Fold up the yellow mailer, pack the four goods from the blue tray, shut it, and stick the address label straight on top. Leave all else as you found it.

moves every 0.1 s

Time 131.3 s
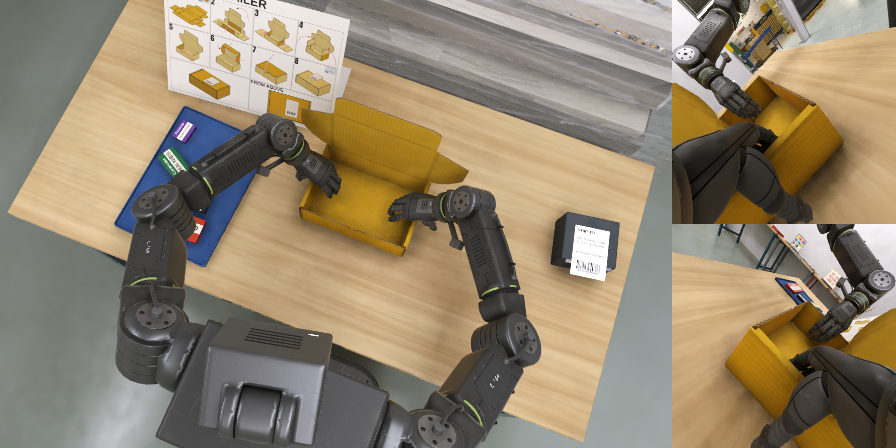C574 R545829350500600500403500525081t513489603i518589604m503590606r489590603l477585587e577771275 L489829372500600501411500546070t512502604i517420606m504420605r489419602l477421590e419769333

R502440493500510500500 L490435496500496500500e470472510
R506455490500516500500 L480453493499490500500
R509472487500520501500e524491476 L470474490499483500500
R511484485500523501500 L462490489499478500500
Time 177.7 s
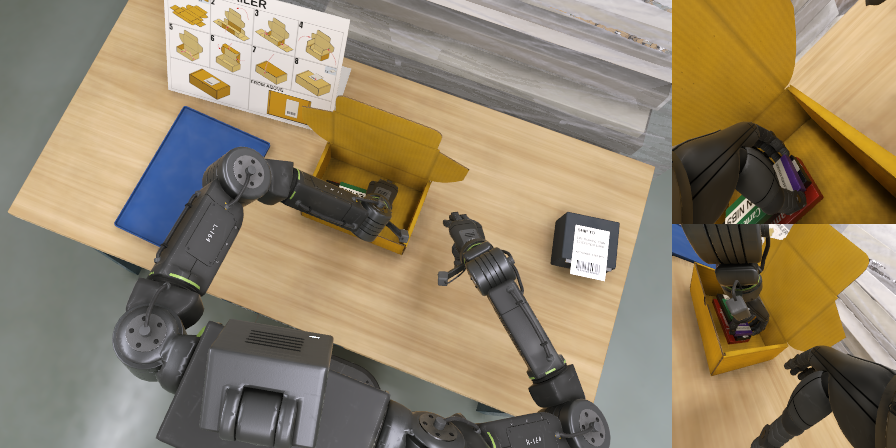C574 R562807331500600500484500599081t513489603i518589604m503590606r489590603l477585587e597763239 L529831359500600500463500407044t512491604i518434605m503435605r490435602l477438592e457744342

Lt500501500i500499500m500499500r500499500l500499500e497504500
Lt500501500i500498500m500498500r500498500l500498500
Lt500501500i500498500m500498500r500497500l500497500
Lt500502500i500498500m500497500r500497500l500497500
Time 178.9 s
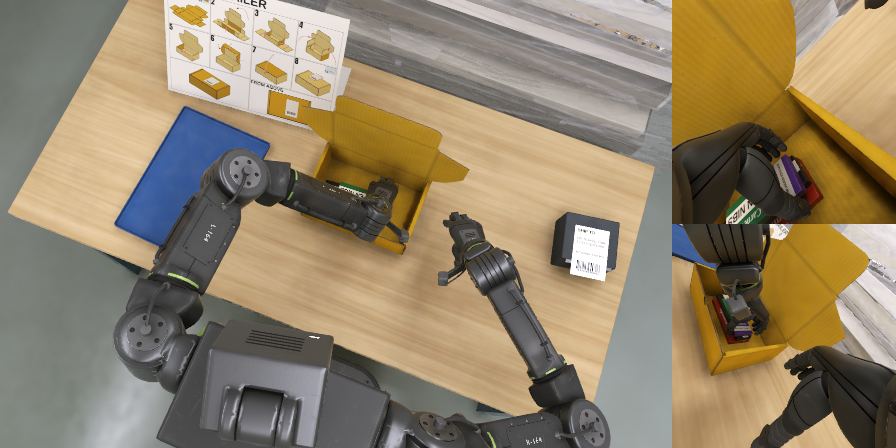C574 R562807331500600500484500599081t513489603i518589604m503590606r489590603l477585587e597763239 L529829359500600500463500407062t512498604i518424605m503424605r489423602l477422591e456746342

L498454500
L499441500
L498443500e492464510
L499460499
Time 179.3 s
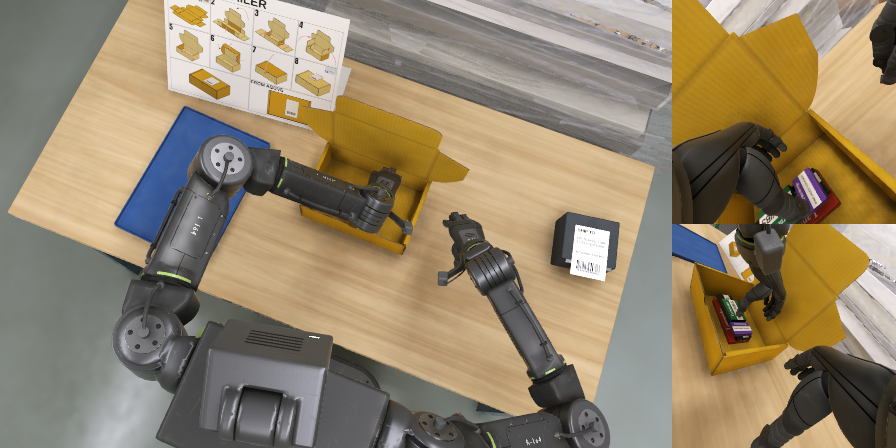C574 R562807331500600500484500599081t513489603i518589604m503590606r489590603l477585587e597763239 L529813359500600500463500407062t512498604i518424605m503424605r489423602l477422591e451739345

hold
hold
hold
hold
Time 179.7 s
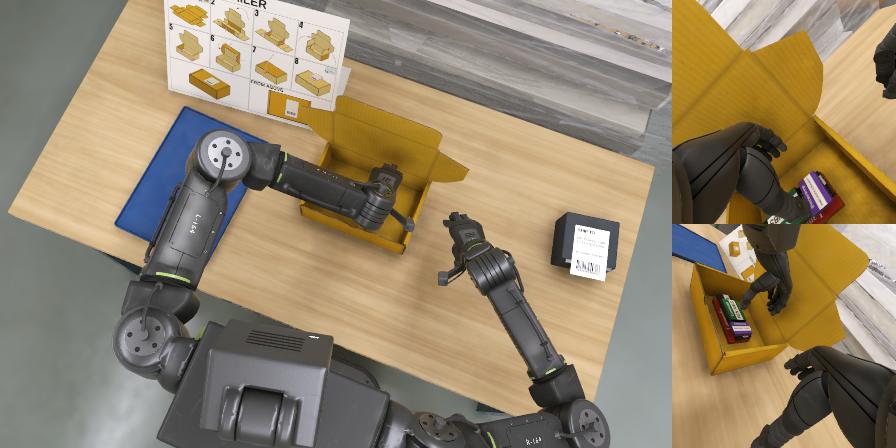C574 R562807331500600500484500599081t513489603i518589604m503590606r489590603l477585587e597763239 L529809359500600500463500407062t512498604i518424605m503424605r489423602l477422591e450735345

R499497500501505506500t500502501i500499501m500498500r500499500l500498501 L476496505498500494500t501498500i500503500m500502500r500501500l500501501
R500495501501511512500t500507501i500493501m500493500r500493500l500493503 L454493509495500488500t501492500i500508500m500507500r500507500l500507501
R501494502502515517500t500512501i500488501m500488500r500489500l500489504 L435491513493500483500t500487500i500513500m500512500r500511500l500511501e413496506
R500493503502516519500t500512501i500490500m500489500r500490499l500488503 L428490512492500481500t500488500i500513500m500512500r500512500l500513500e406495498
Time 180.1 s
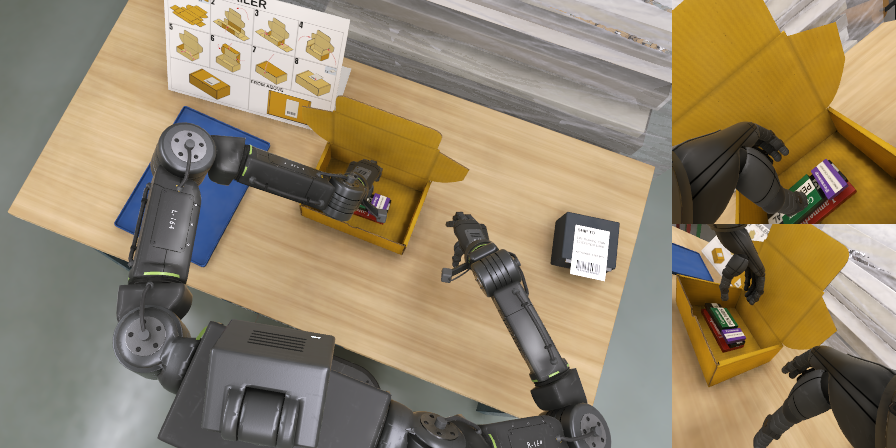C574 R562806332487599502495497600070t513497604i517578607m503580606r489581603l477574592e597763238 L516808362512599495463500407044t513489604i518434605m503433605r490431602l477431592e435734347

R500493503502517520500m500489500r500490499l500488501 L427490512492500481500t500490500i500505500m500507500r500510500l500505500e406494489
R502493503502517520500t500504499i500493499m500488500r500489500l499492499 L428490512492500481500t500497500i500504500m500505500r500505500l500505500e408497479
R502494503502517520500t500504499i500489500m500488500r500488500 L429491512492500481500t500497500r500503500e413497471
R503493504503516520500t500508499i500489500m500488500r500488500l499502499 L429491513492499481500t500499500i500501500m500501500e420495465
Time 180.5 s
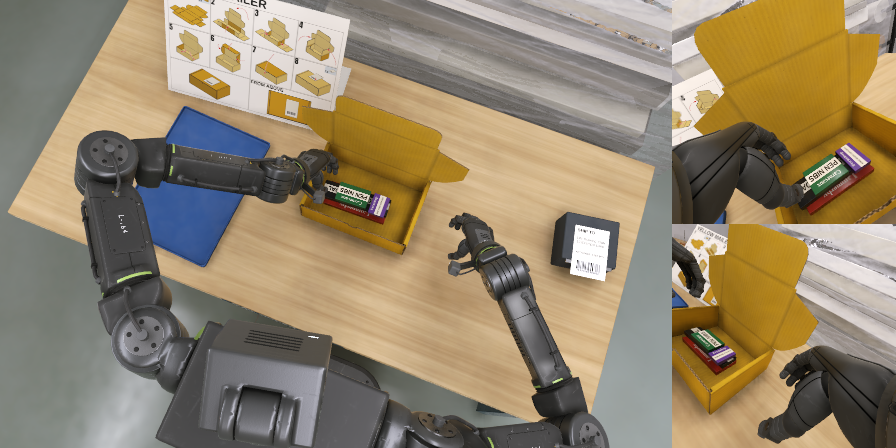C574 R562804333467594509515496599050t513505605i517568606m503566606r489568602l477564592e597764235 L494804366533594487463500407031t513483604i518439605m503439605r490438602l477438592e405733342

R504493506504516520500t500510500i500490500m500494500r500495500l500499500 L430491514492499480500t500493499i500504500m500502500e430493462
R505493508504516520500t500510500i500495500m500496500r500495500 L435490518493498479500t500499500i500501500m500501500e442492463
R506493511505516520500t500501500 L448489523494496478500t500494499i500503500m500502500e461493472
R507493514505515520500t500506499i500495499m500496499 L463489528494494478500t500502500i500499500m500499500
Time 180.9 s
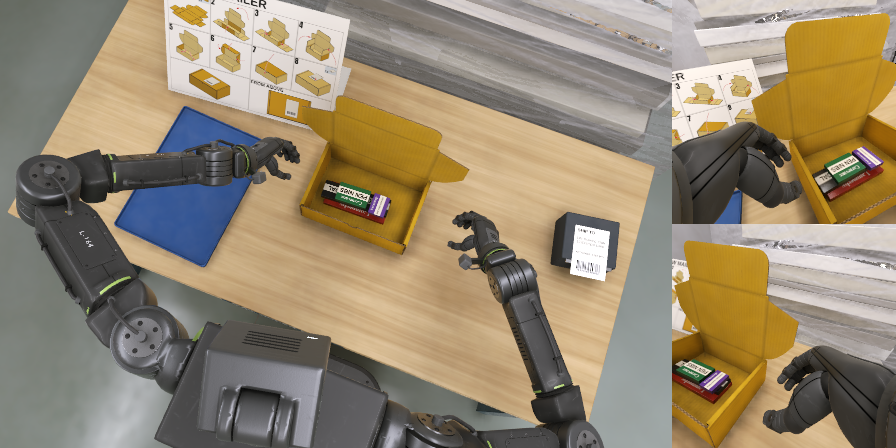C574 R563801336449584520533497594035t513514605i517561606m503561606r489561602l477563592e596766232 L475801372554582481465501406025t513479604i518442605m503441605r490439602l477438592e385731331

R510492519507515520500t500503500i500499500m500499500 L480489532494492478500m500499500
R513491524508514520500t500505499i500498499m500499499 L491490535495490479500m500499500
R516490529510513520500t500510498i500496499m500498499 L499490537495489479500
R516490533511513520500t500501500i500501500m500501500 L503490538495489479500
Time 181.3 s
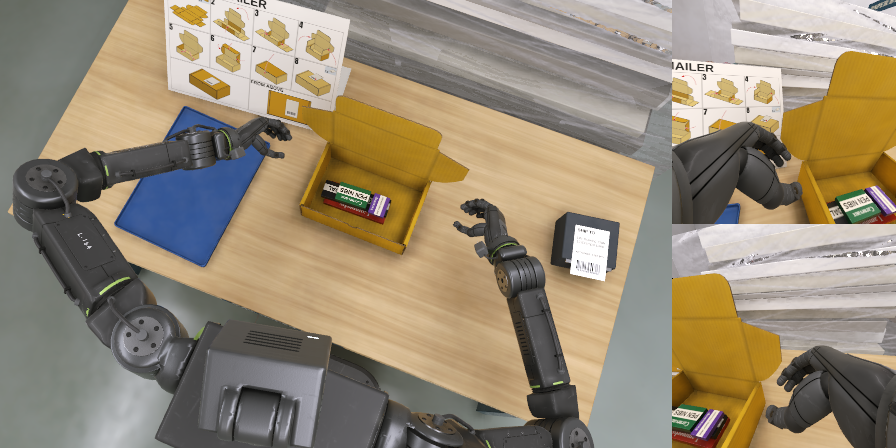C574 R567798345436568536547498588023t513522603i517557604m503558604r489561602l477563592e594769233 L472798384573566483476502403029t513481604i518440605m503440605r490439602l477438592e383732329

R517489535512513520500 L505489538496489479500
R517489536512513520500 L505489539496488479500
R518489537512513520500 L506489538496488479500
R517490535511512519500 L505490537496489480500
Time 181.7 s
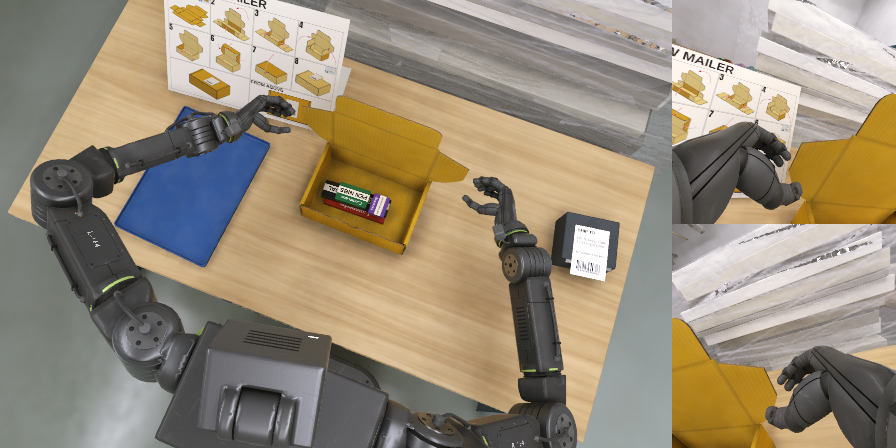C574 R572794358429547553559499581029t513519604i517560605m503560605r489561602l477563592e589775239 L475794397588546490488501401029t513481604i518440605m503440605r490439602l477438592e387738331

R512493525508509513500 L504493526497492486500
R507495514505505507500
hold
L500498500500499499500
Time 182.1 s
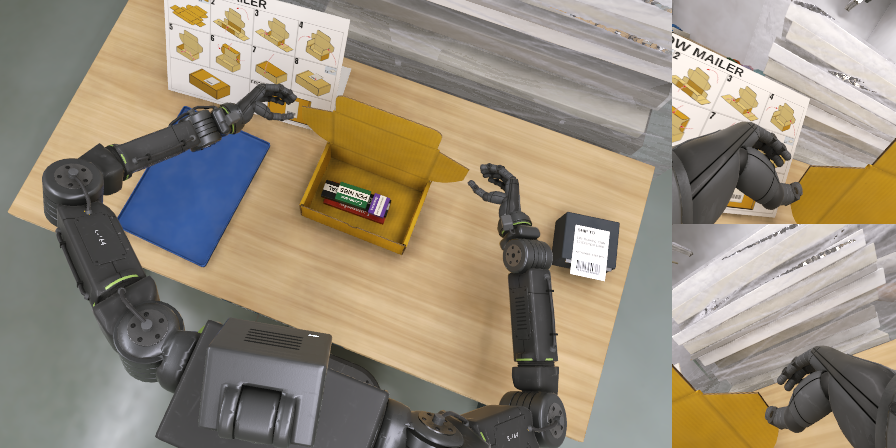C574 R574792363429538559564500577029t513519604i517560605m503560605r489561602l477563592e587777244 L475792402592538494493500400029t513481604i518440605m503440605r490439602l477438592e390741333

hold
hold
hold
hold
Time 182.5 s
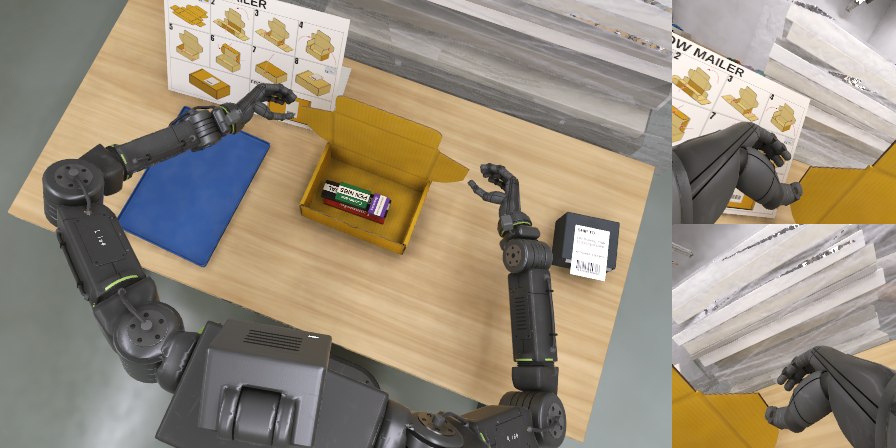C574 R574792363429538559564500577029t513519604i517560605m503560605r489561602l477563592e587777244 L475792402592538494494500400029t513481604i518440605m503440605r490439602l477438592e390741333

L501499498
L502499497
hold
hold
hold
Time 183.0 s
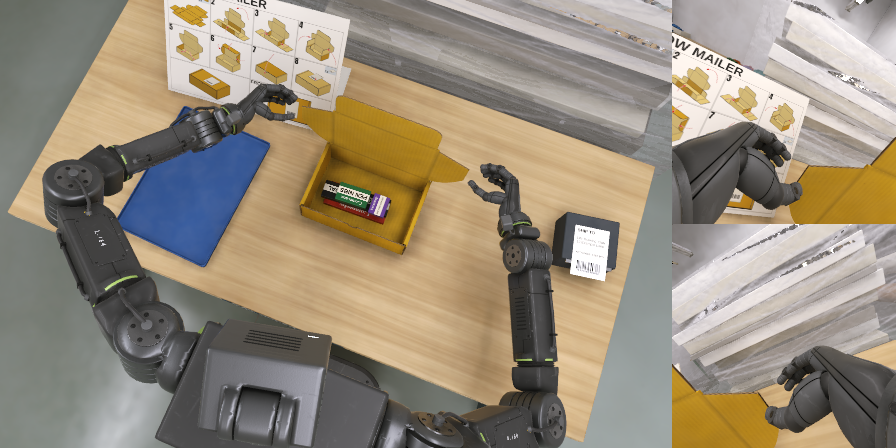C574 R574792363429538559564500577029t513519604i517560605m503560605r489561602l477563592e587777244 L476792402592538494494500400029t513481604i518440605m503440605r490439602l477438592e390741333

hold
R499499499e507492501
Re517480502
Re525468504
Re527463506
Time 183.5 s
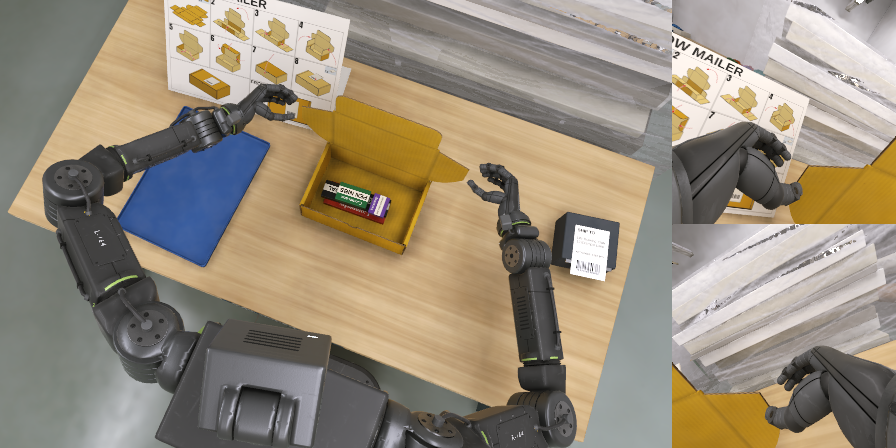C574 R574792363429538559564500577029t513519604i517560605m503560605r489561602l477563592e591772244 L476792402592538494494500400029t513481604i518440605m503440605r490439602l477438592e390741333

Re524463507
Re519467508
Re514473507
Re510479507
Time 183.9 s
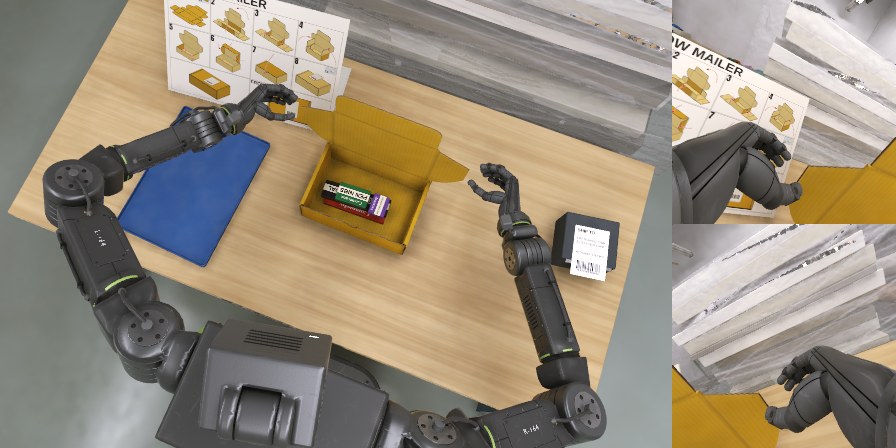C574 R574792363429538559564500577029t513519604i517560605m503560605r489561602l477563592e597762246 L476792402592538494494500400029t513481604i518440605m503440605r490439602l477438592e390741333

hold
Re505488505
hold
R498499499t500502500i500499500m500498500r500498500l500498500e503492505 L501499498t500499500i500502500m500502500r500503500l500502500
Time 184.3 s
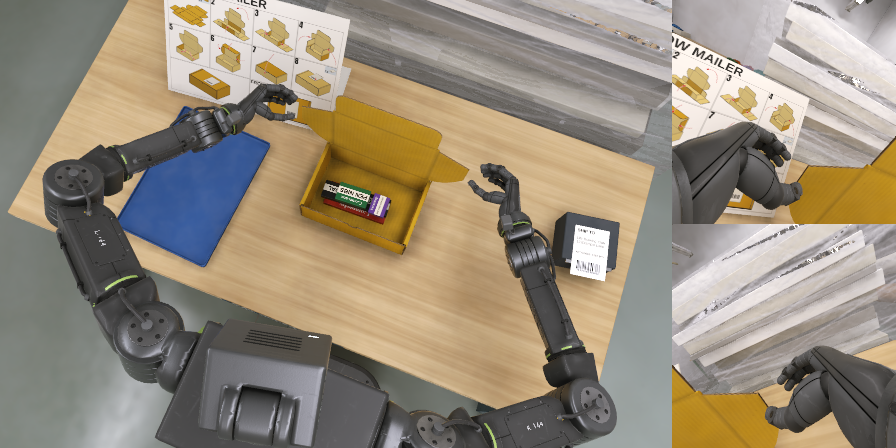C574 R574792363429538559564500577029t513519604i517560605m503560605r489561602l477563592e599758247 L476792402592538494494500400029t513481604i518440605m503440605r490439602l477438592e390741333

R490499501t500505500i500496500m500495500r500495500l500495500e498502505 L508499495t500496500i500505500m500505500r500506500l500505500
R481499505e493510507 L518499492
R473499508500501501500t500504500i500496500m500495500r500495500l500495500e489518508 L526499489t500496500i500505500m500505500r500506500l500505500
R471499509t500504500i500496500m500495500r500495500l500495500 L528500488500501499500t500497500i500505500m500505500r500506500l500505500
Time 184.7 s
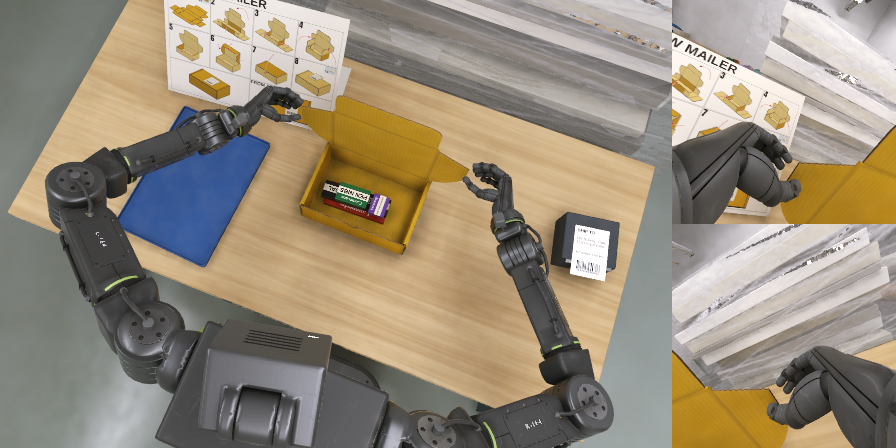C574 R570792364429538559564500577020t513523604i517556605m503555605r489556602l477558592e598760249 L480792400592538494494500400020t513478604i518445605m503445605r490445602l477443592e391744333

R478499506i500496500m500495500r500495500l500495500 L521500491t500497500i500505500m500505500r500506500l500505500
Rt500504500i500496500m500495500r500495500l500494500 L512499494t500497500i500505500m500505500r500506500l500505500
Rt500504500i500496500m500495500r500495500l500494500 Lt500497500i500505500m500505500r500506500l500505500
R499500499t500504500i500496500m500495500r500495500l500494500 Lt500497500i500505500m500505500r500506499l500505500
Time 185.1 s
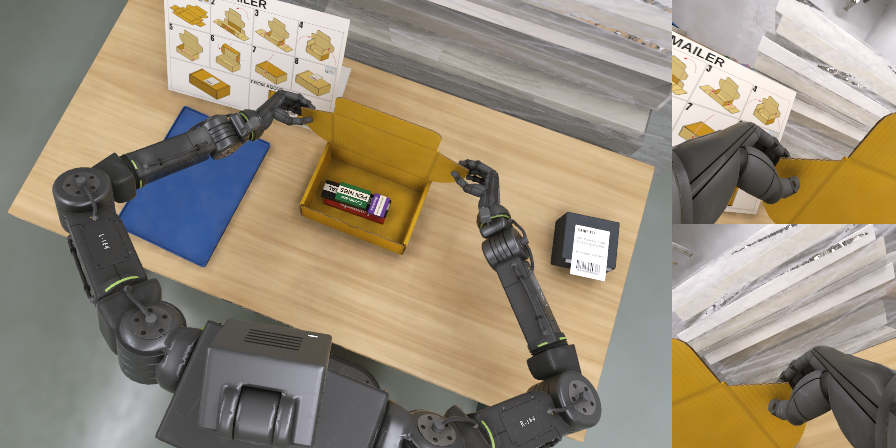C574 R564792366429537560565501576010t513528604i517551605m503549605r489550602l476551592e595764250 L486792399593537493493499400011t513474604i518451605m503451605r489452603l477449592e392748332

Rt500504500i500495500m500495500r500495500l500494500 Lt500496500i500505500m500505500r500506499l500505500
Rt500504500i500495500m500495500r500494500l501495500 L502499498t500496500i500505500m500505500r500501499l500505500
R497500497500502500500t499500500i500495500m500496500r500499500 L507499494500498500500t500498501i500504500m500505500
R496500494500506500500i500495500m500499500 L504499492500495500500t500496499i500502499m500500499r500501499l500503500
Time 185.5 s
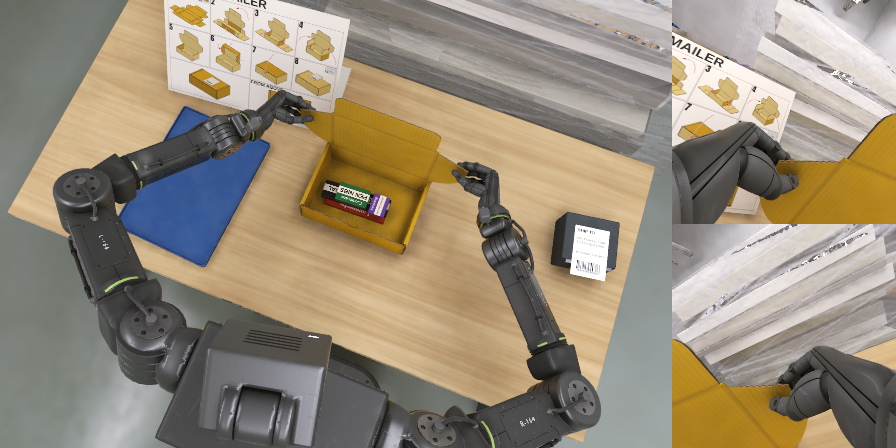C574 R565792366429537560565500576003t513529605i517546605m503544606r489546603l477545592e595764250 L486792398593537493493500400003t513472605i518457606m503457606r489455602l476454592e392750332

R493500491500510500500t500506498i500499499m500499499r501497499l500497500 L501499487500491500500t501492497i499504498m500500499l501502499
R491500488501514500500t501511496i500497498m500498498r501497499l500499500 L494499486500486500500t502487495i499505497m500501498
R488500486501517500500t501509497i500499498l500498499 L491500485501481500500t502489496i499503498l501502499
R486500485501520501500i500499499l501498499 L491501484501477500500t502487496i500506497m500504499r501501500
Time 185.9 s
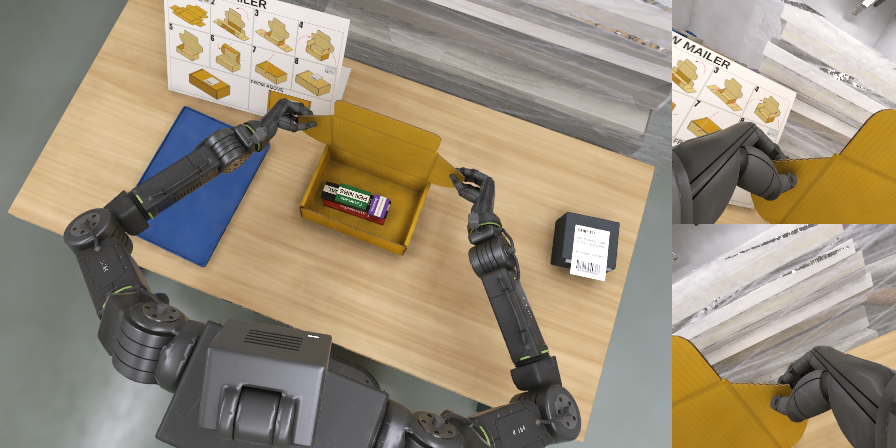C574 R563792363438538568574500567000t513531604i518543604m503544605r490546603l476544592e589774244 L487792394593537503503500400000t512470604i517459605m503457604r489456602l476455592e393771318

R484500486501523501500t501508498m501497499 L495501482500475500500
R483500486501524502500i500498500 L498501480500474499500t503487496
R480500488501525502500t501509497i500497499m501496498 L503500479500473499500i499505498
R479500490501525501500 L506500479500473499500
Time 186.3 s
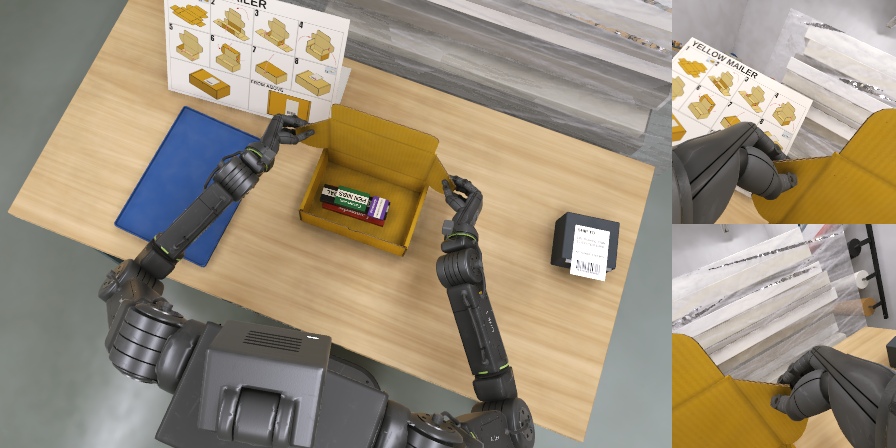C574 R558792360456538582588499547000t513532604i518544605m504545605r490545603l476543592e574788240 L486792389589537527529500404000t512470604i518459605m503458605r490456602l476455592e405791299

R477500493501526501500t501510497i499495498m500495498r500497499l502499500 L510500480500473500500
R477500496501526501500t501511496i499494498e439524512 L513500481500474500500e569524454
R477500498500525501500e448516518 L516500482500475500500e563515463
R477500501500525501500e459508523 L518500484500475499500e556508471
